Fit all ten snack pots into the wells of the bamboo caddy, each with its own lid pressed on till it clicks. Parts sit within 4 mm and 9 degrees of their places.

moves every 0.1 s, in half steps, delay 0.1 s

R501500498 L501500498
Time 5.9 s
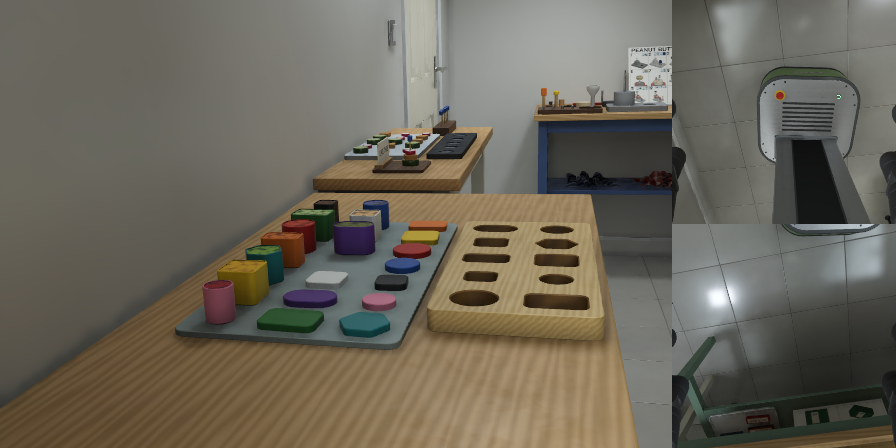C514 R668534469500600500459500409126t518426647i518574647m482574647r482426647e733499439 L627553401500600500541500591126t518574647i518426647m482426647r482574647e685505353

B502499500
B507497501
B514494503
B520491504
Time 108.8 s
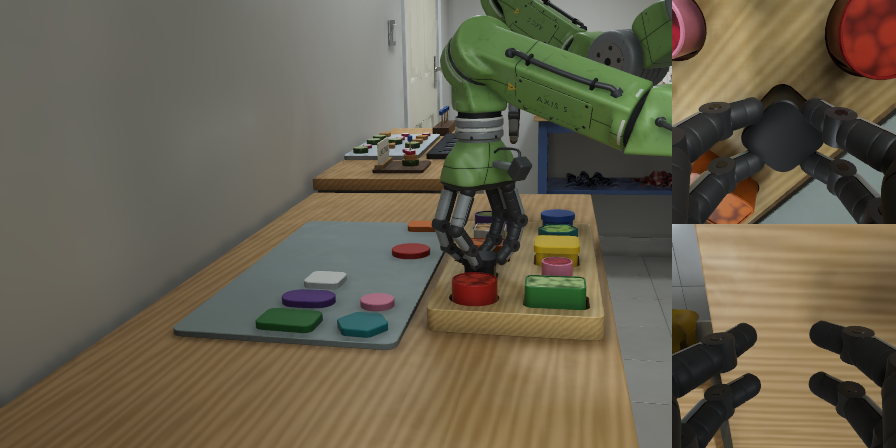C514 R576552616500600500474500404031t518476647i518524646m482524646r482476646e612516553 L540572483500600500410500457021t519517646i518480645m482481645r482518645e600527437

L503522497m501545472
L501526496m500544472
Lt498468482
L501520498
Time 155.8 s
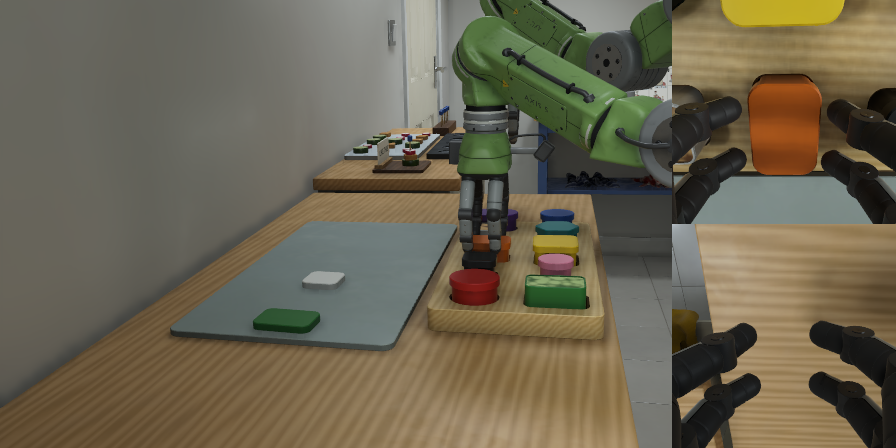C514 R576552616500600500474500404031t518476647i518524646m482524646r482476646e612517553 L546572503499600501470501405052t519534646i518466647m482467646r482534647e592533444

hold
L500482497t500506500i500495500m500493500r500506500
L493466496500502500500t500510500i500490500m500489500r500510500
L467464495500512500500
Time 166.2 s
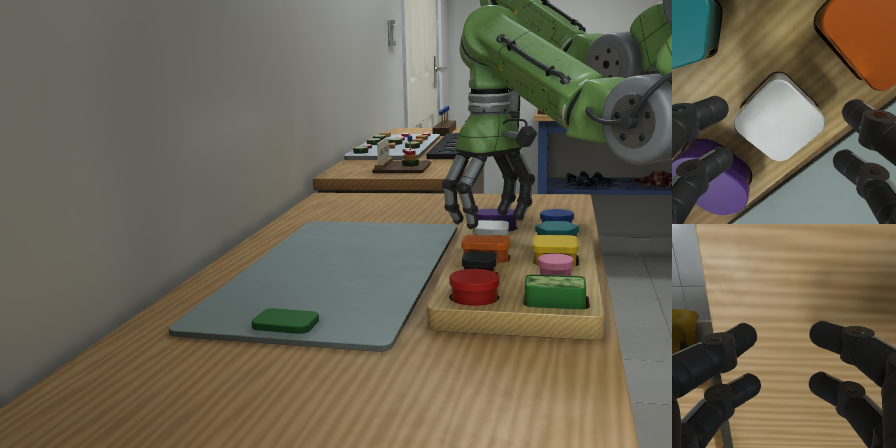C514 R576552616500600500474500404031t518476647i518524646m482524646r482476646e612517553 L549566521499600501412500452075t518546647i518455647m482455647r482545647e586526456

L429486436500480500500
L424498432500474500500
L421500432499472502500
L421500432499472502500
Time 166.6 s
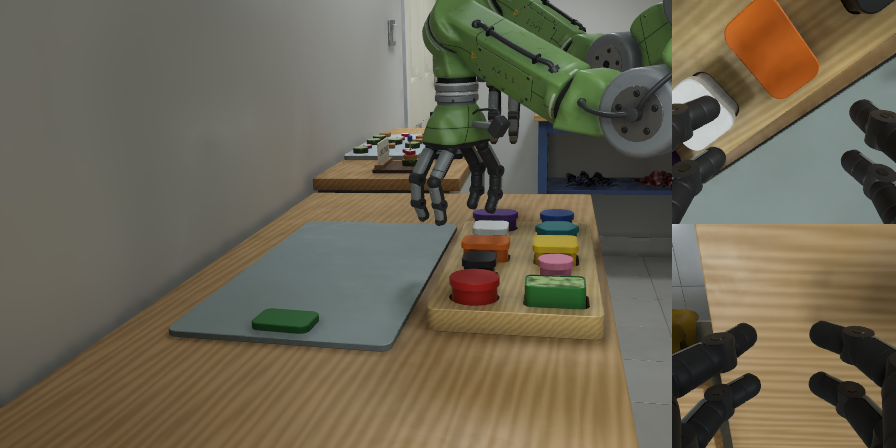C514 R576552616500600500474500404031t518476647i518524646m482524646r482476646e612517553 L533563507500600502421501439079t518548647i518453647m482453647r482547647e583525453

L423500431497472500500
L423498431497472500500
L421498432499472502500
L423502433500472500500
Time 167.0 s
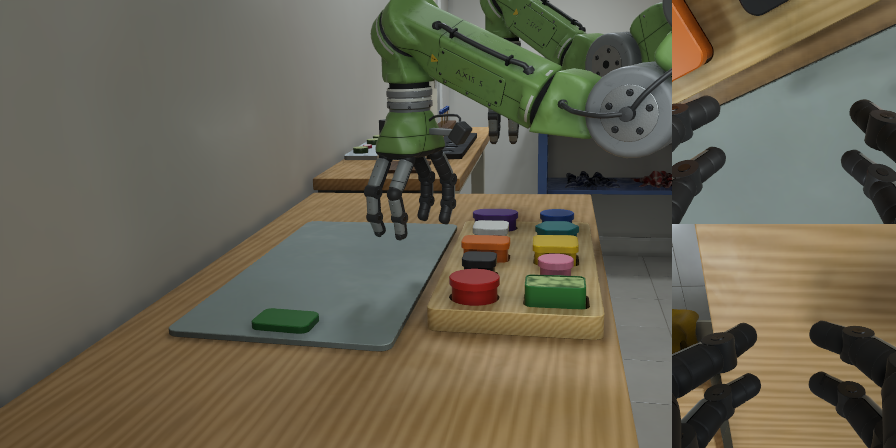C514 R576552616500600500474500404031t518476647i518524646m482524646r482476646e612517553 L516563493500600500436500423079t518548647i518453647m482453647r482547647e576524452

L424504432500472500500
L423504431499474502500
L421506432499474502500
L423512433499474502500
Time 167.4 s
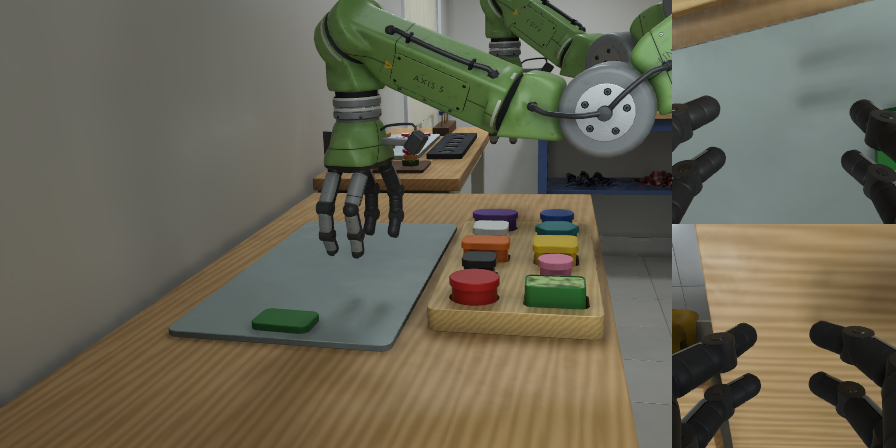C514 R576552616500600500474500404031t518476647i518524646m482524646r482476646e612517553 L499564478501600501453501412079t518548647i518453647m482453647r482547647e566523451

L424518435499474502500
L430528437499480502500
L439540445
L456544462
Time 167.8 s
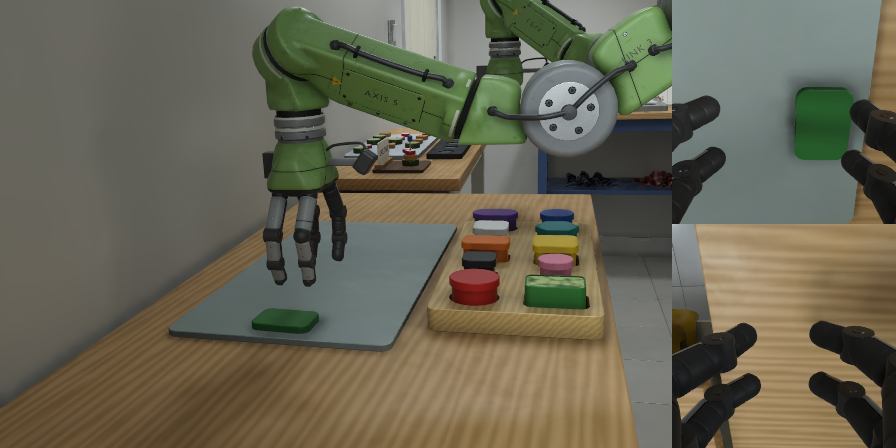C514 R576552616500600500474500404031t518476647i518524646m482524646r482476646e612517553 L481571463501600500468501405079t518548647i518453647m482453647r482547647e555523448

L479536482
L494522495
L501510498
hold
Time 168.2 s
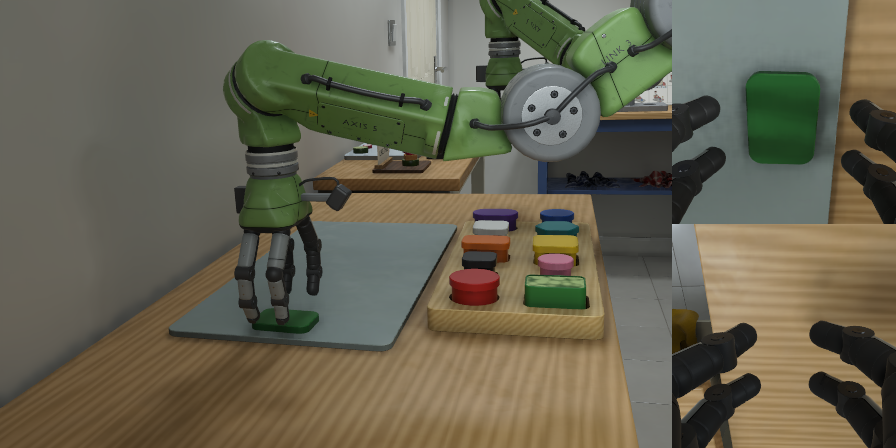C514 R576552616500600500474500404031t518476647i518524646m482524646r482476646e612517553 L478576460501600500468500405079t518548647i518453647m482453647r482547647e553523448

hold
L502498501
hold
hold
